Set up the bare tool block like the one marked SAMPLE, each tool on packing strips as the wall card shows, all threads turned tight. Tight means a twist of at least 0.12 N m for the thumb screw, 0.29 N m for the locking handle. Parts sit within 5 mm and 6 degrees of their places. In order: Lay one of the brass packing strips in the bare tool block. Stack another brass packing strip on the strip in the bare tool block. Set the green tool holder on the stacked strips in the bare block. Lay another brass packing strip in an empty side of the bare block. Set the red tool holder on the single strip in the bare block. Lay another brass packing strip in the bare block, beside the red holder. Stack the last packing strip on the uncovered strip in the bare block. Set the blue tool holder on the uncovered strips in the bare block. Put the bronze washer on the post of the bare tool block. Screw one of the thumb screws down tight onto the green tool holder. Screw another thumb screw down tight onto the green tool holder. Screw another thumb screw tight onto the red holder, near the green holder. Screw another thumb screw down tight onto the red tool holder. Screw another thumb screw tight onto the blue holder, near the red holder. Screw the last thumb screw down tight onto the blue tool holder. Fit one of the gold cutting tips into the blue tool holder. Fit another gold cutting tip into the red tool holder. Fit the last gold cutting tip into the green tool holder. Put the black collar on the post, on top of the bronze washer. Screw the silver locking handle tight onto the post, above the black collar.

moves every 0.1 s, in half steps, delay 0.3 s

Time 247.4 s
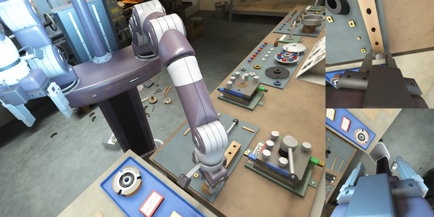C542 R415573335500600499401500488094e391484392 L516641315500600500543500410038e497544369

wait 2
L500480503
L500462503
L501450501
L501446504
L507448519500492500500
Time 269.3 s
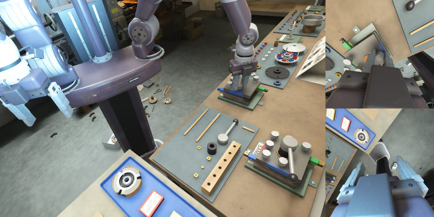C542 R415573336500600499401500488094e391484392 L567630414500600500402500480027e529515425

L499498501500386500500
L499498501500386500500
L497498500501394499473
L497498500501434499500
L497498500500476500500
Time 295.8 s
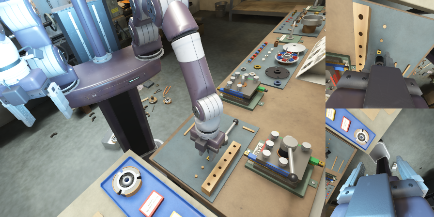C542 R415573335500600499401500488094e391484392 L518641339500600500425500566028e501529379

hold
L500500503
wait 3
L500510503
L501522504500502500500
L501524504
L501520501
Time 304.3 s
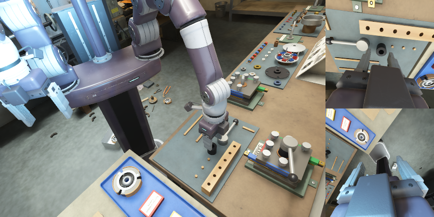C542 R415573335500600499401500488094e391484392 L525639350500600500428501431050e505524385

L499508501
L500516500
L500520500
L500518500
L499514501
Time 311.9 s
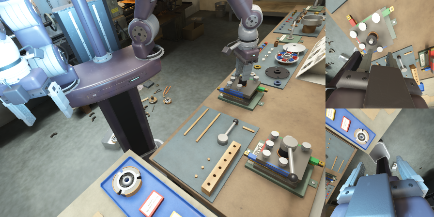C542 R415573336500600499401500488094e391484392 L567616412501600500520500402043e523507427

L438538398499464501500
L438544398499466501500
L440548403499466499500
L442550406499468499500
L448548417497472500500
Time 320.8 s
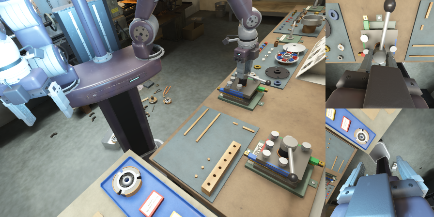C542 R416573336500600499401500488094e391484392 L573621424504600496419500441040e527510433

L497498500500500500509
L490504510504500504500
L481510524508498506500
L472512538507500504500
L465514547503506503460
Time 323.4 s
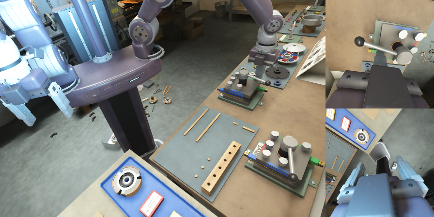C542 R416573336500600499401500488094e391484392 L586624417500600500428500570000e536520427

L405498505
L415498529
L434498547
L458498566
L479498582
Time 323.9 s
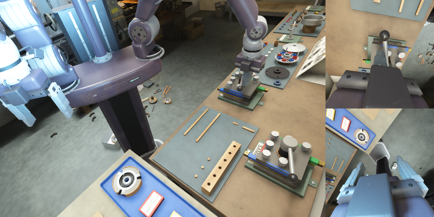C542 R415573335500600500401500488094e391484392 L569624410501600500428501569000e527512424

L504498585
L528498578
L554498562
L577498543
L586498514
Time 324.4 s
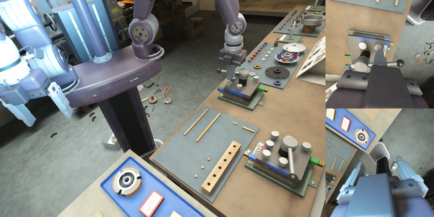C542 R415573336500600499401500488094e391484392 L560624428500600499428501569000e523508434

L587498486
L573498460
L553498443
L531498426
L507498415
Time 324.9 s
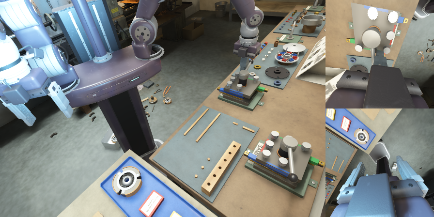C542 R415573336500600499401500488094e391484392 L581624435499600500428500569000e535517437

L479498418
L456498428
L432496449
L416496473
L411496502
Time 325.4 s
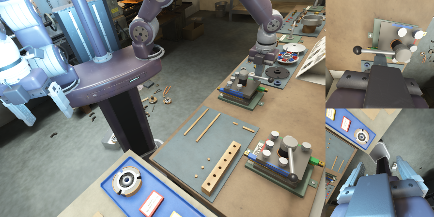C542 R416573336500600499401500488094e391484392 L586624417500600500428500569000e536520427

L415498527
L430498548
L448498567
L477498580
L504498588
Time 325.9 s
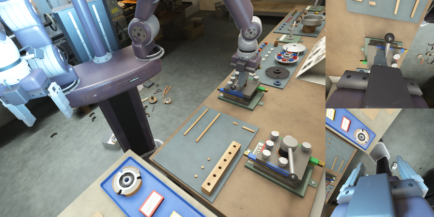C542 R415573335500600499401500488094e391484392 L564624413501600500428501569000e524509426

L528500581
L548500565
L573498541
L586498517
L585498490
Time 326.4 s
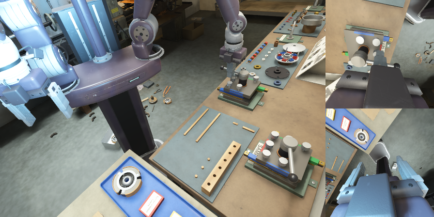C542 R415573336500600499401500488094e391484392 L562624432500600499428501569000e524508436

L576498466
L556498443
L535498427
L507496418
L482498415
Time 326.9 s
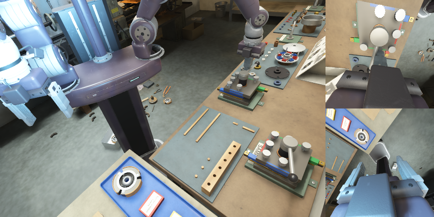C542 R416573336500600499401500488094e391484392 L584624433499600500428500570000e536519435

L456498426
L436498445
L417496474
L408496500
L415496524
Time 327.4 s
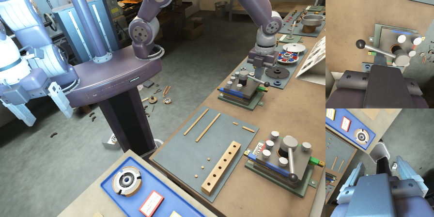C542 R416573335500600499401500488094e391484392 L583624413500600500428500569000e534519425

L428498544
L449498565
L470498579
L500498583
L525500581
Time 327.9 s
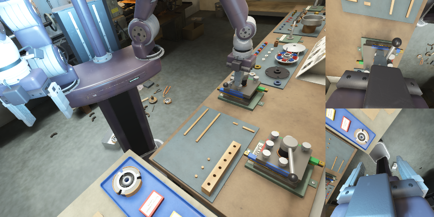C542 R415573335500600499401500488094e391484392 L561624416501600500428501570000e523508428

L550500566
L566498548
L566498525
L558498505
L541498497
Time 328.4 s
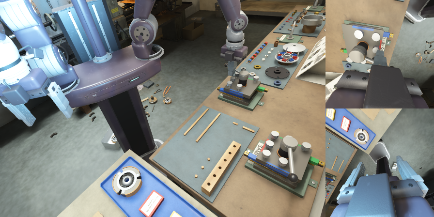C542 R415573336501600499401500488094e391484392 L564624434500600499428500569000e525509437

L527498493
L517498492
L514498492
L513496490
L513496490
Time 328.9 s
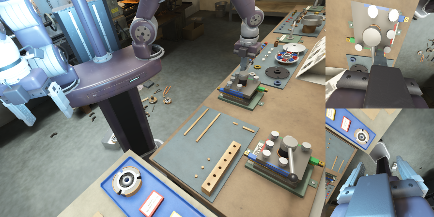C542 R415573336500600499401500488094e391484392 L578624437499600500428500569000e532515438

hold
hold
hold
L499496504
L491494511
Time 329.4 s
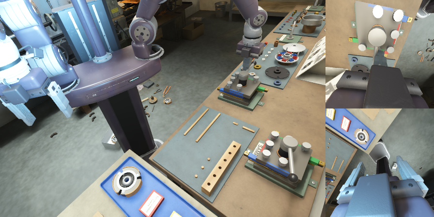C542 R415573336501600499401500488094e391484392 L579624436499600500428499569000e533516438

L491480511
L491466505
L496454501
L493448498500502500500
L485448490500506500500
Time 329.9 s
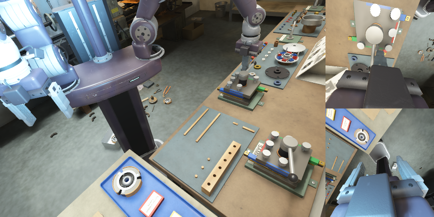C542 R416573336500600499401500488094e391484392 L579622437500600500428500569000e532514439

L474452478500510500500
L450458457500520500500
L428460436500530500540
L411464425501534501540
L404468420500538503540
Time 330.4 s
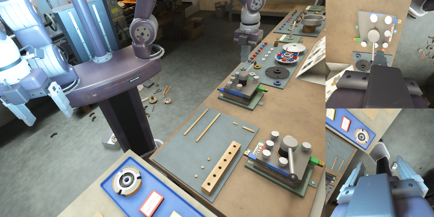C542 R416573336500600499401500488094e391484392 L575609434501600500432500574000e524506438

L405474419499538501540
L407476420499538501540
L405480419500538503526
L405484419499540504500
L405486419497540503500
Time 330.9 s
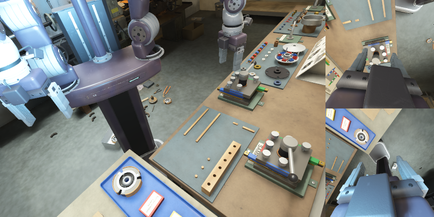C542 R415573335500600499401500488094e391484392 L551601413501600501460500592080e507495430

L405488419497538503500
L408490422499536501500
L415492429499534501500
L429496441499528504500
L446498452499522504500
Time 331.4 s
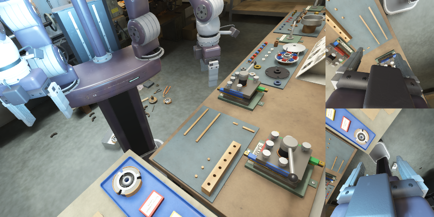C542 R415573336500600499401500488094e391484392 L527597391501600501494499600094e492490425

L462498467499516501500
L476498481499510501500
L489498491
hold
hold
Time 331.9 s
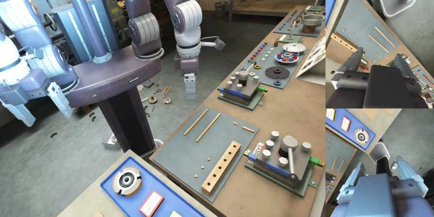C542 R415573335500600499401500488094e391484392 L512596378501600501516499599094e486490420

L499500501
hold
hold
hold
L501500501
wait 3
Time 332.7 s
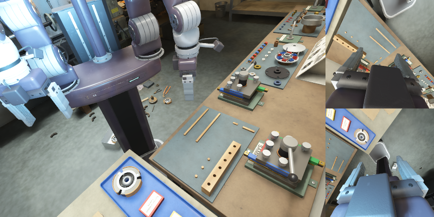C542 R415573335500600499401500488094e391484392 L511596377500600500517500599094e486490420

hold
hold
hold
hold
hold
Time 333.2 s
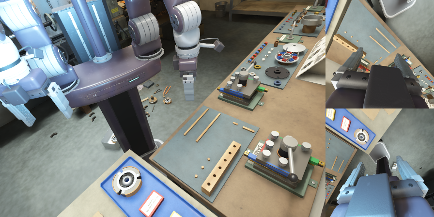C542 R415573335500600499401500488094e391484392 L511596377500600500517500599094e486490419

hold
hold
hold
hold
hold
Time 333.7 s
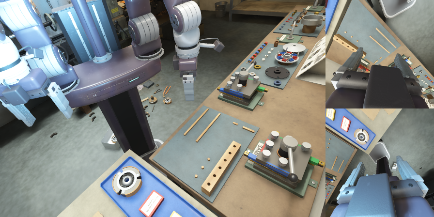C542 R415573335500600499401500488094e391484392 L511596377500600500517500599094e486490419

done
